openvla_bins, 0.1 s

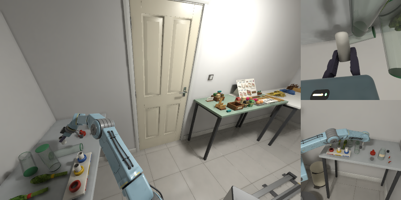R -640 289 721, -64 77 -3, 48 37 -79, 28. Base. Camera 1541, 0 -90 -43

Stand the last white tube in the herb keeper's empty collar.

142 124 116 128 118 121 85 128 128 128
